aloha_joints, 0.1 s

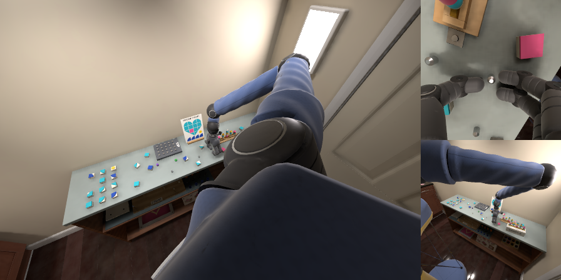R joints 52 87 -92 109 -52 -14 -55, 429 -657 5, 0 0 -100, -95 31 0, 19, tips 0 -22 158, 15 20 160, -15 20 160. Torso joints 915. Base. Head -58 48. Camera 94 -78 879, 35 -57 -75, -85 -52 0
[0.910, 1.518, -1.608, 1.896, -0.912, -0.245, -0.961, 0.13, 0.000, -0.022, 0.158, 0.015, 0.020, 0.160, -0.015, 0.020, 0.160, 0.915, 0.000, 0.000, 0.000, -1.021, 0.837]

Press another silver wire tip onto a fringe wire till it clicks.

[0.909, 1.515, -1.608, 1.895, -0.912, -0.247, -0.959, 0.08, 0.000, -0.017, 0.158, 0.015, 0.016, 0.160, -0.015, 0.015, 0.160, 0.915, 0.000, 0.000, 0.000, -1.020, 0.837]
